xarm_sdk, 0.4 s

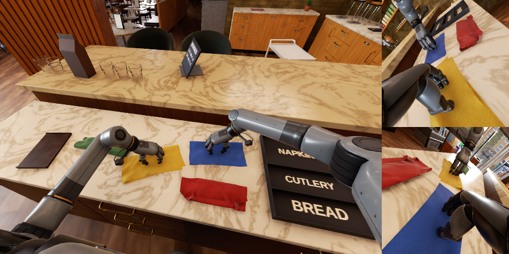R 586 -22 20, -1 -2 -100, -18 98 -1, 40, tips 16 19 124, 26 75 125, 6 75 125, -15 75 121. L 468 267 19, 0 2 -100, -47 88 2, 40, tips 17 -19 123, 26 -75 125, 6 -75 125, -15 -75 121. Base. Head 12 46. Camera 129 16 644, 68 14 -72, 20 -98 0
right.set_servo_cartesian([586.0, -22.2, 19.8, -179.2, -0.7, -169.6])
right.set_gripper_position(352)
right.move_thumb(16.5, 18.7, 123.6)
right.move_index(26.1, 74.9, 124.7)
right.move_middle(5.6, 75.0, 124.6)
right.move_ring(-15.1, 75.5, 121.1)
left.set_servo_cartesian([468.1, 267.5, 18.7, 179.1, 0.5, -152.0])
left.set_gripper_position(355)
left.move_thumb(16.5, -18.6, 123.4)
left.move_index(26.1, -75.1, 124.8)
left.move_middle(5.6, -75.3, 124.9)
left.move_ring(-15.1, -75.2, 120.6)
base.move(0.0, 0.0, 0.0)
head.move(11.5, 45.8)

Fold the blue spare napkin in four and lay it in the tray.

right.set_servo_cartesian([586.1, -22.1, 13.7, -179.2, -0.7, -169.6])
right.set_gripper_position(355)
right.move_thumb(16.6, 18.0, 123.6)
right.move_index(25.9, 75.4, 124.7)
right.move_middle(5.6, 75.5, 124.6)
right.move_ring(-15.2, 75.5, 121.0)
left.set_servo_cartesian([468.5, 267.2, 13.1, 179.1, 0.6, -152.0])
left.set_gripper_position(354)
left.move_thumb(16.6, -18.5, 123.4)
left.move_index(25.9, -75.2, 124.8)
left.move_middle(5.6, -75.1, 124.9)
left.move_ring(-15.1, -75.0, 120.6)
